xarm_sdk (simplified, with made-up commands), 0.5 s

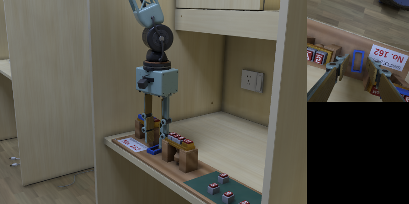R 734 -261 810, 0 0 -100, -19 98 0, 53. Camera 81 -1208 1258, 54 80 -27, 83 -56 0
arm.set_servo_cartesian([733.5, -261.4, 810.0, 179.9, -0.2, -169.3])
arm.set_gripper_position(257)

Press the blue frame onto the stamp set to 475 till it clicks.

arm.set_servo_cartesian([733.5, -260.6, 799.3, 179.9, 0.0, -169.2])
